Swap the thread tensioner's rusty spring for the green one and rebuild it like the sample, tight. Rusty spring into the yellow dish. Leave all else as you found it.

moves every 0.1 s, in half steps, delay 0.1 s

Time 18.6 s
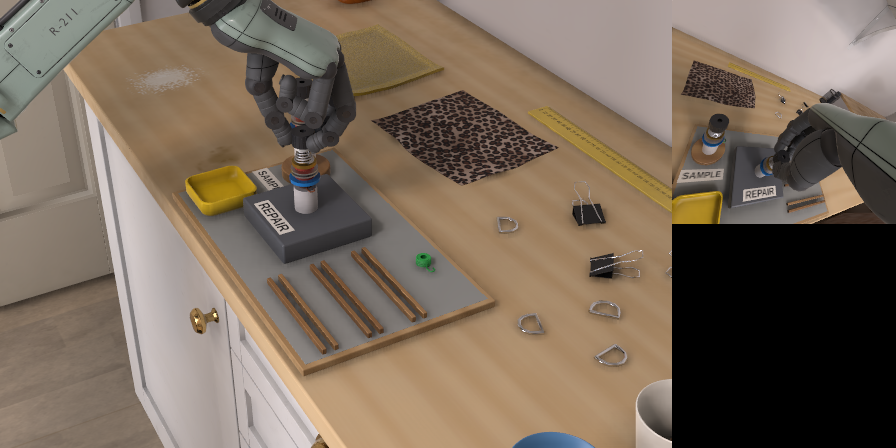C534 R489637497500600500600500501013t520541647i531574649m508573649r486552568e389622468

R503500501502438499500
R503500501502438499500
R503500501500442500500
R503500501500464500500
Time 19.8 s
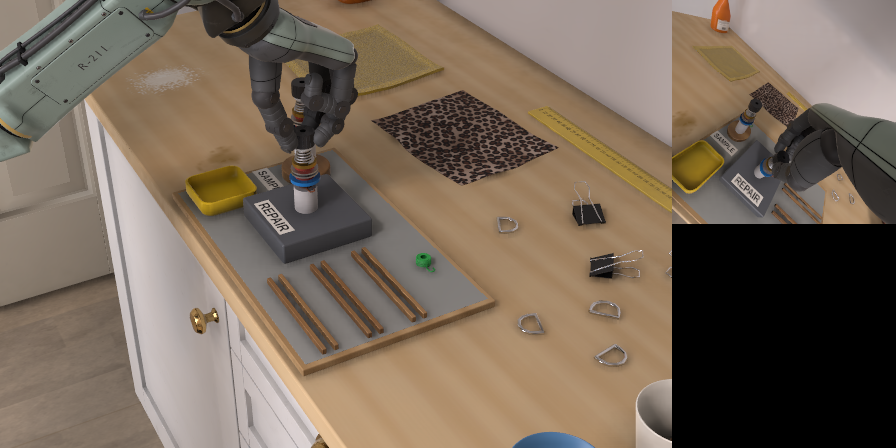C534 R490637496500600500579500562014t520539648i531573649m508572649r486552568e395621466

R521498506t500503499i501503500m500502500
R527500499t500505498m500502500
R532500500t500507497i500504500m500504500
R530500507t500507497i500505500m500505500r500499503
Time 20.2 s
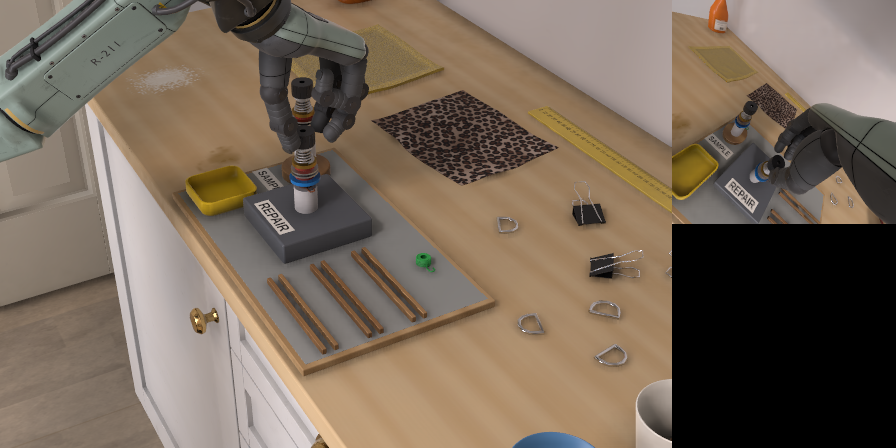C534 R493636497500600500579500562027t520528650i532575649m508574649r486552568e398621466

R525502517t502508498i499504501m500505501r500499506
R517500526r500499506
R506500530t504505500i499501501m500502501r500499507
R494502532t506504500r500499505
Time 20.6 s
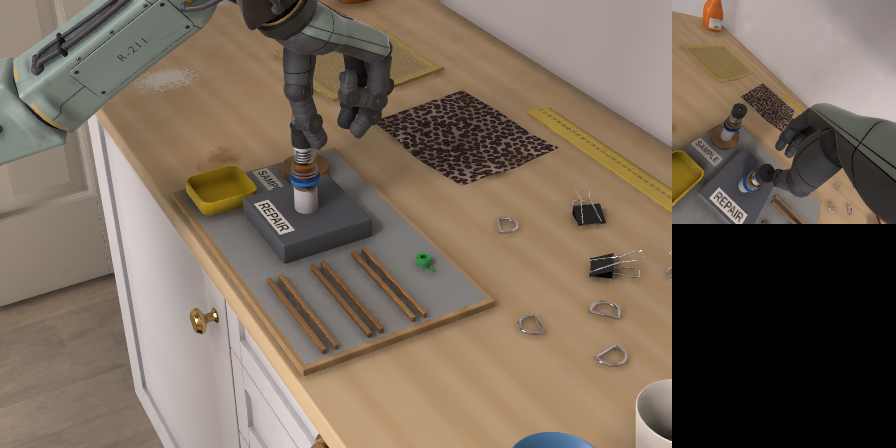C534 R499636499500600500579500562029t516532648i531580650m508579649r486551573e403619467

R481502525t506501501r500498505
R474502515t506497501
R470504504t504495502
R470504493t502493502
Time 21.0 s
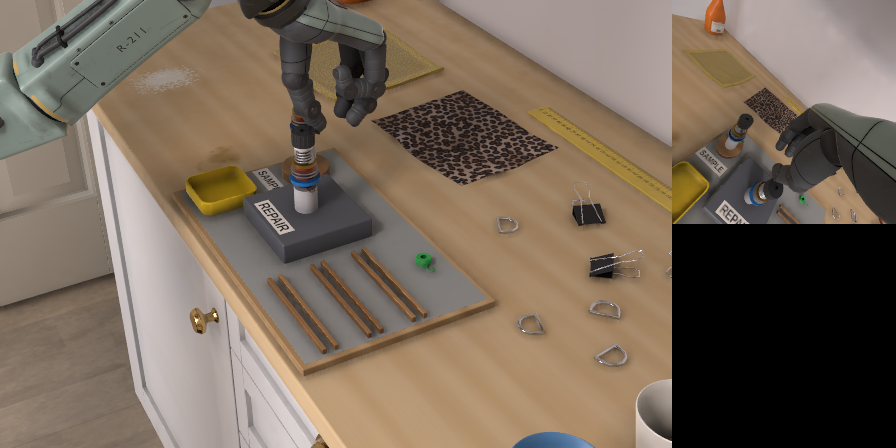C534 R497635505501600500579499562022t521539647i530580650m508580650r486549579e402620468

R477502482t500492502
R485504475t497491501
R495504472t495491501
R504502473t493492501
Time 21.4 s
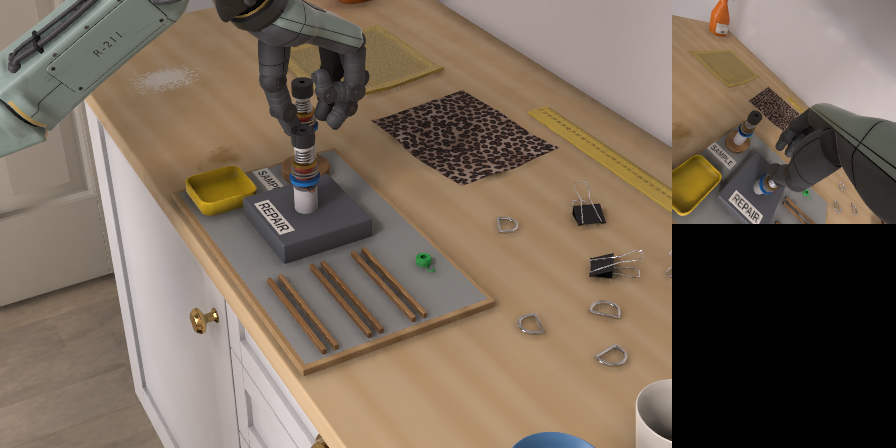C534 R492636502500600500579499562027t526535649i530580650m508580650r486548579e397621467

R515502476t492495500
R522502484t492499500
R525502494t493503499
R527500504t495506499
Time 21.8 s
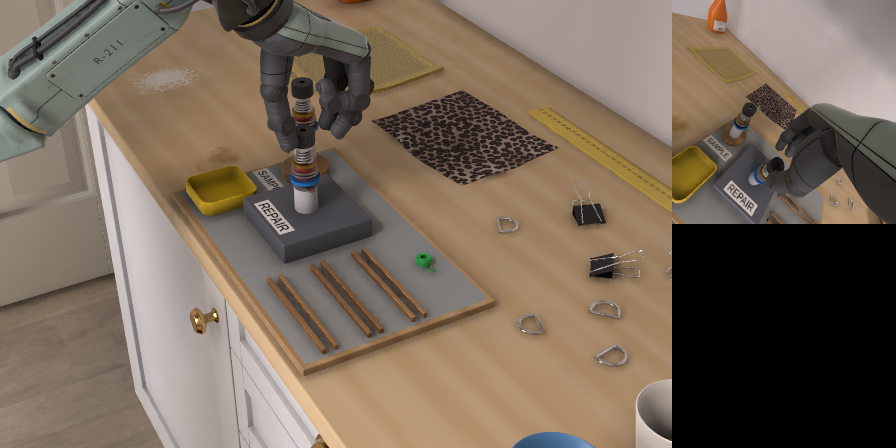C534 R494636498500600500579500562038t520524650i530580650m508580650r486548579e399621466

R522500514t498508499
R515500520t501508499
R506502525t503508499
R497500528t506508499
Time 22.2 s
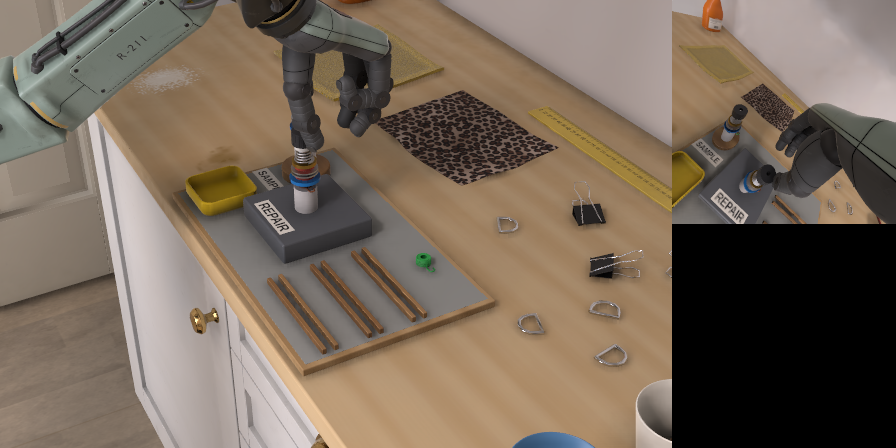C534 R499636499500600500579500562034t513527649i530580650m508580650r486548579e403619467

R484500527t508506500
R472502518t509502501
R468504505t508497502
R470504493t506494502
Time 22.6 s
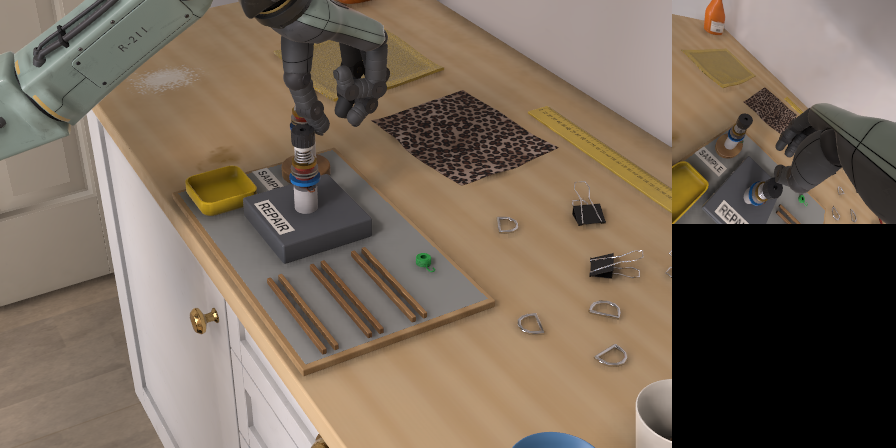C534 R497635504500600500579500562022t517540647i530580650m508580650r486548579e402620468

R477504482t504491502
R483504476t500489502
R493504473t497489502
R502502474t494490501
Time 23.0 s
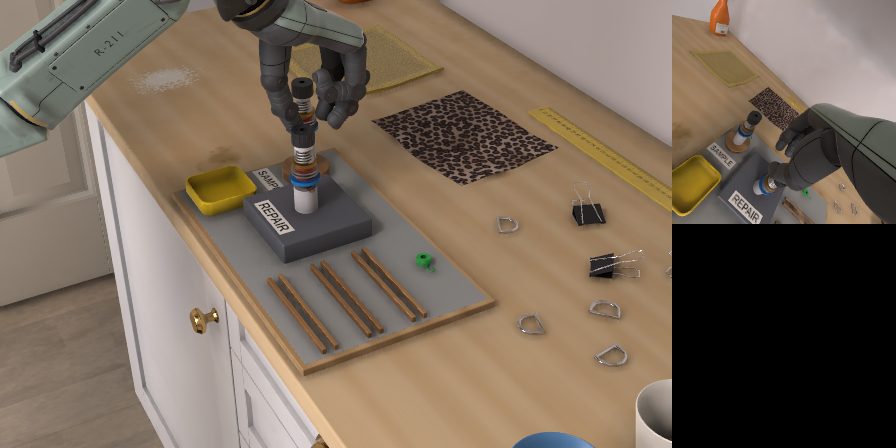C534 R492635502500600500579500562025t527537648i530580650m508580650r486548579e397621467

R504502480t492493500
R503502490t491497499
Rt492501499
Rt495503499
